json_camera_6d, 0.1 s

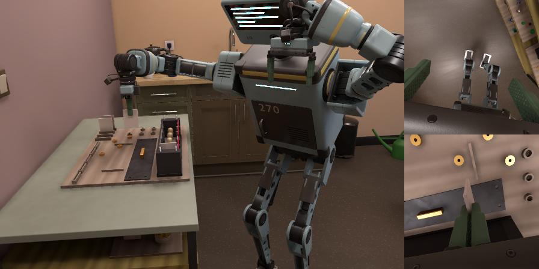R -301 -93 1390, 2 94 35, -6 -35 94, 3. L 259 -162 981, 3 94 34, -78 -20 60, 110. Base. Camera 546, -3 -94 -34
{"right": {"position": [-0.301, -0.093, 1.390], "rotation": [-0.998, 0.039, -0.047, -0.058, -0.347, 0.936], "gripper": 0.003}, "left": {"position": [0.259, -0.162, 0.981], "rotation": [-0.629, 0.285, -0.723, -0.777, -0.196, 0.598], "gripper": 0.110}, "base": [0.000, 0.000, 0.000]}

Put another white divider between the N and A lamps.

{"right": {"position": [-0.261, -0.094, 1.355], "rotation": [-0.998, 0.044, -0.046, -0.059, -0.344, 0.937], "gripper": 0.000}, "left": {"position": [0.259, -0.162, 0.981], "rotation": [-0.629, 0.284, -0.724, -0.777, -0.196, 0.598], "gripper": 0.110}, "base": [0.000, 0.000, 0.000]}
